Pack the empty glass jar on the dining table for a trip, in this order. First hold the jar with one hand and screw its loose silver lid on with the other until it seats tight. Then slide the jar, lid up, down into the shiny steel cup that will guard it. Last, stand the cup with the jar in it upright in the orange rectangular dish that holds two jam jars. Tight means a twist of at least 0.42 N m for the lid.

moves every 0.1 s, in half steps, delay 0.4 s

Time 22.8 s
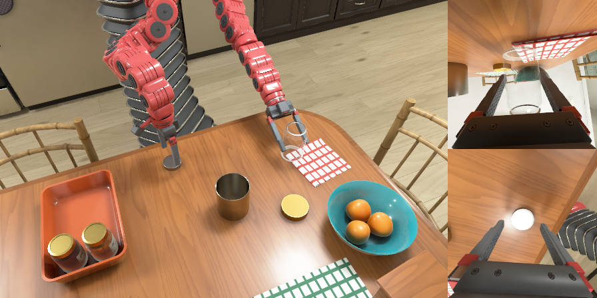C547 R447702429500600500445500583080e417637467 L547694429533548419592500538071e506651530

hold
R499504502500500500500
R500498503500500500460
R500498503500500500460
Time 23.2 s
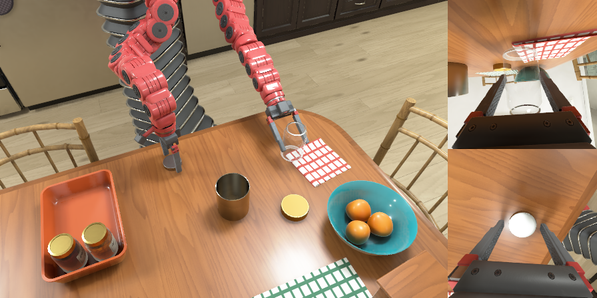C547 R447709429500600500445500584080e418642469 L547694429533548419593500538071e506651530

R500498503500500500460
hold
R499498502500500500460
R498498503500500500490
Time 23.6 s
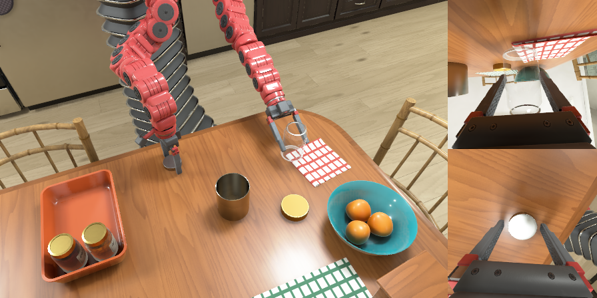C547 R447710429499600500445500584080e419643469 L547694429533548419592500538071e506651530

R498498503500500500490
R498498503500500500490
hold
hold
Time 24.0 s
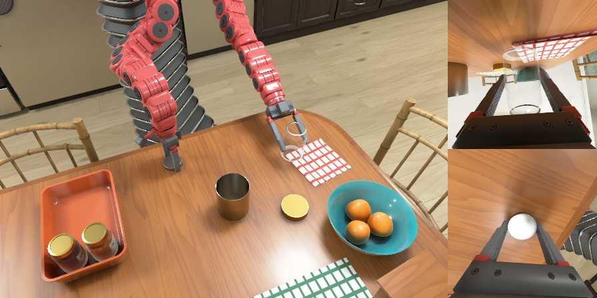C547 R447710429499600500445500584059e419643469 L547694429533548419592500538071e506651530

hold
hold
R507476501498496499500
R518452496500490497500
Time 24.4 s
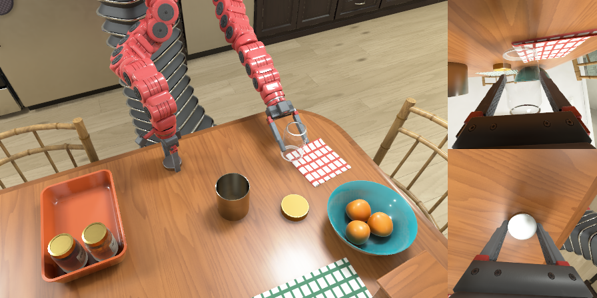C547 R447710429499600500445500584059e419643469 L547694429533548419592500538071e506651530

R550432485500478497500
R582426473500468500500e561458441
R618438460500460500500e596460430
R639452456502456501500e622462428
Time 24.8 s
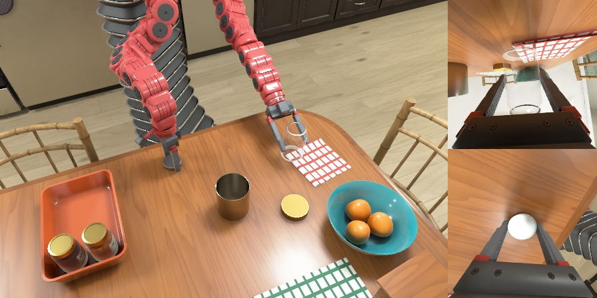C547 R448708429500600500444500583059e418642469 L547694429533548419593500538071e506651530

R651460453500456500500e639466436
R654464456500454500500e650468448 Le503498500
R656458460497454500500e658462461 Le504498498
R654452466497454500500e663456473 Le504498498
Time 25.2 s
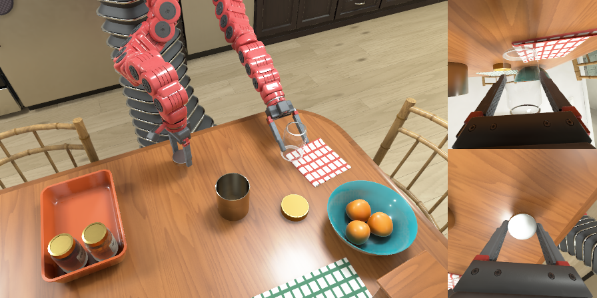C547 R459700425500600500432500573059e425638462 L547694429533548419592500538071e506651530

R651442476497454500500e664448489
R650430483496454499500e670434504
R646420495496452499500e672426518
R640412506497454500500e678416533
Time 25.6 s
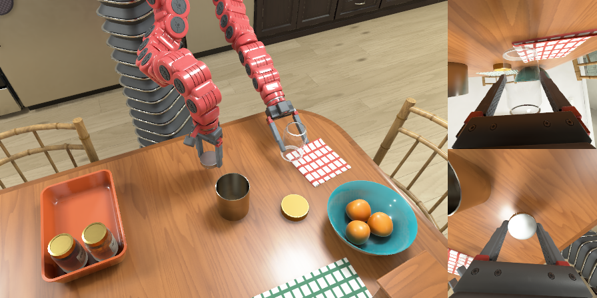C547 R482695418500600501417499555059e446633453 L547694429533548419593500538071e506651530

R636404515497454500500e677410540
R630404526499454502500e669406547
R629406540499452502500e654410550
R627414552499452502500e643414551
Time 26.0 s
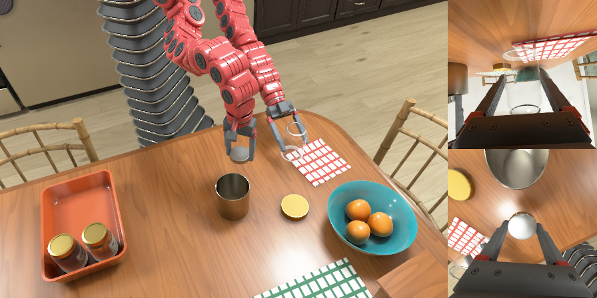C547 R505685414501600500406500534059e471624451 L547694429533548419592500538071e506651530

R622434571499454502500e623426566
R613458583499456502500e608438577
R588488582499464502500e582456577
R564506568498472499500e561468565
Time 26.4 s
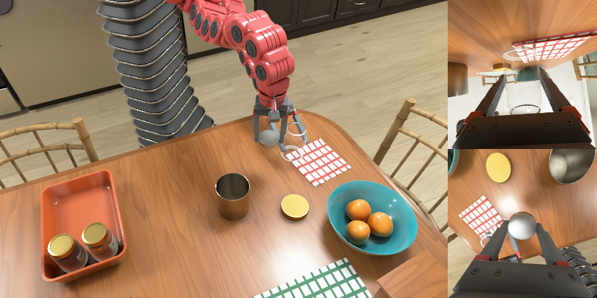C547 R528669418500600500400500507059e501607459 L547694429533548419592500538071e506651530

R535514543498482499500e536484541
hold
hold
hold
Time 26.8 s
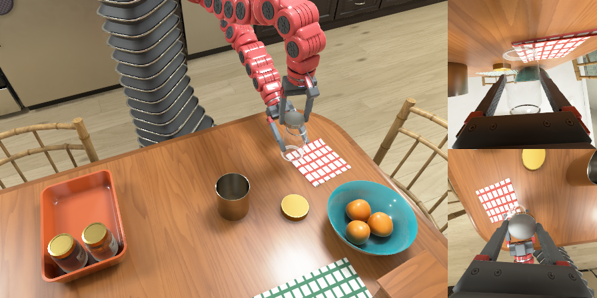C547 R542665429500600500401500488059e513600468 L547694429533548419592500538071e506651530

hold
R499498504500500500500
hold
hold
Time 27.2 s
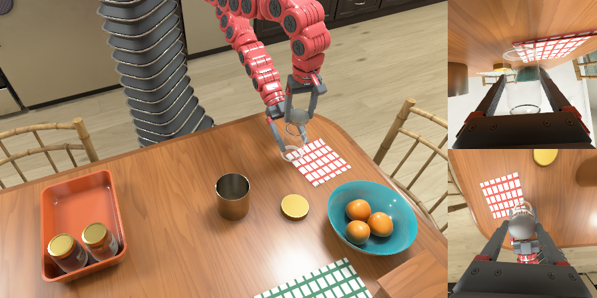C547 R546667432500600500402500482059e517598473 L547694429533548419593500538071e506651530

hold
R498510503
R498524503
R498530503
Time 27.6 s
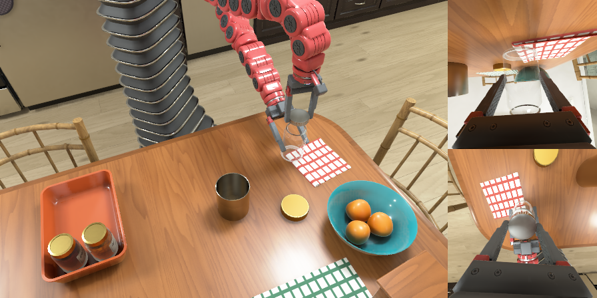C547 R546667432500600500402500482059e517598473 L547694429533548419592500538071e506651530

R498528503
R498522503
R499518504
R499512504
